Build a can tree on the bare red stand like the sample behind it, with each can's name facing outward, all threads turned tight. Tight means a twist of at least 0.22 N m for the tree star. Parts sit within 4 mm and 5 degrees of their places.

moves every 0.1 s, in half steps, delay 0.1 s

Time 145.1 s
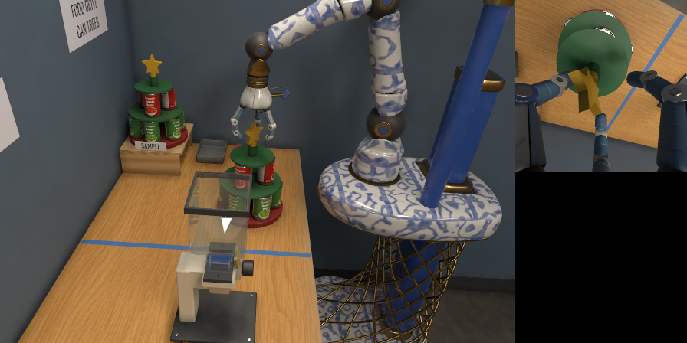C532 R500626505499600500482500402073t500455647i538522646m462522647e576531512

R499500507499506498500i493496500m507496500
R497500515500512500500i490494500m511494500
R497498520500516500500i490494500m511494500
R497498520502516499500i490494500m511494500
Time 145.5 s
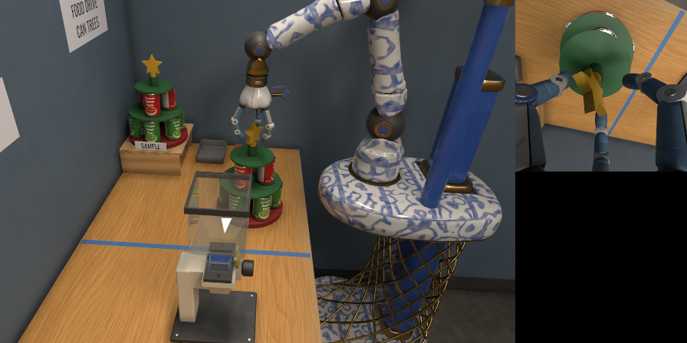C532 R500626507500600500476500403062t500455647i531518647m469518647e575532512

R497500515502512499500i490494500m509494500
R497500508500508500500t500508499i494496498m507496497
Rt500518496i486492493m515491492
Rt500504500i498499500m502499500
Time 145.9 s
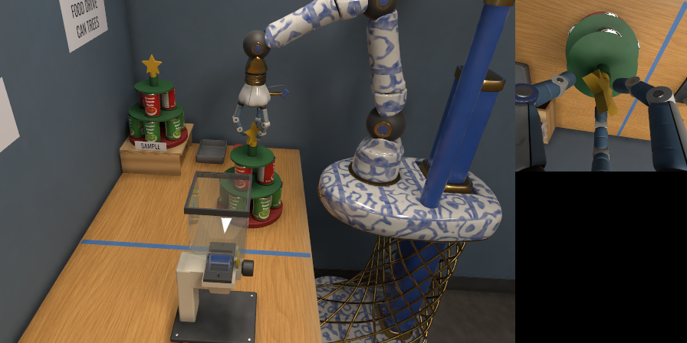C532 R499626510501600500468500405043t500459646i521512646m480512646e575532513

Rt500503501i500500502m500500502
Rt500501502i502501504m493505504
Rt500503501i499499502
Rt500505500i496498500
